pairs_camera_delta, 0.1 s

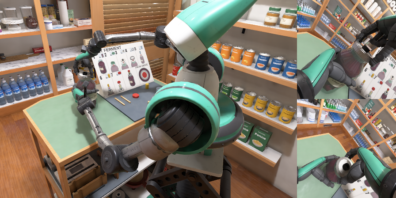R -341 -133 1060, -6 86 51, -93 -24 30, 75, tips 15 -3 124, 23 86 125, 6 87 126, -10 40 65, -22 39 59. L -336 -57 1106, 24 -31 92, 96 19 -19, 96, tips 14 7 124, 21 -112 119, 4 -110 124, -12 -110 119, -28 -107 100. Base. Camera 652, 6 -86 -51

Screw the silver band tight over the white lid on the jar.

R: position x=+0 y=+0 z=+0 rotation rx=+0.0 ry=+0.0 rz=+0.0 grip=-7 thumb thumb_x=+0 thumb_y=+8 thumb_z=+1 index index_x=+0 index_y=-4 index_z=+0 middle middle_x=+0 middle_y=-4 middle_z=+0 ring ring_x=+0 ring_y=+0 ring_z=+0 little little_x=+0 little_y=+0 little_z=+1 | L: position x=+0 y=+0 z=+1 rotation rx=-0.1 ry=+0.3 rz=-0.4 grip=-9 thumb thumb_x=-1 thumb_y=-28 thumb_z=+3 index index_x=+0 index_y=+10 index_z=+3 middle middle_x=+0 middle_y=+9 middle_z=+0 ring ring_x=+1 ring_y=+4 ring_z=+1 little little_x=+0 little_y=+2 little_z=+0 | base forward=+0 left=+0 turn_left=+0.0
